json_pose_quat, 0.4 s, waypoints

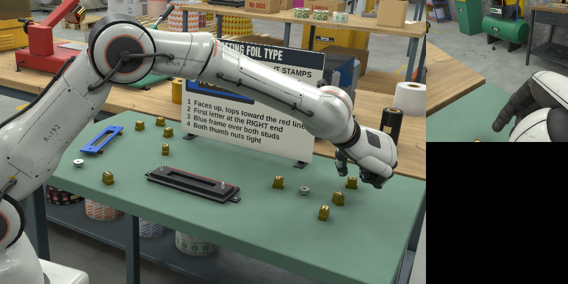R 629 -571 65, 54 20 -82, 34 -94 0, 22, tips 21 36 177, 22 98 178, 9 62 105, -14 57 93, -30 55 85. Base. Camera -505 -596 553, 88 31 -37, 35 -94 4
{"arm": {"position": [0.629, -0.571, 0.065], "rotation": [0.052, -0.938, -0.167, -0.298], "gripper": 0.022, "thumb": [0.021, 0.036, 0.177], "index": [0.022, 0.098, 0.178], "middle": [0.009, 0.062, 0.105], "ring": [-0.014, 0.057, 0.093], "little": [-0.030, 0.055, 0.085]}, "base": [0.000, 0.000, 0.000]}

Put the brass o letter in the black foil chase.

{"arm": {"position": [0.641, -0.567, 0.053], "rotation": [0.039, -0.945, -0.121, -0.300], "gripper": 0.023, "index": [0.021, 0.097, 0.179], "middle": [0.009, 0.061, 0.105], "ring": [-0.014, 0.058, 0.093]}}
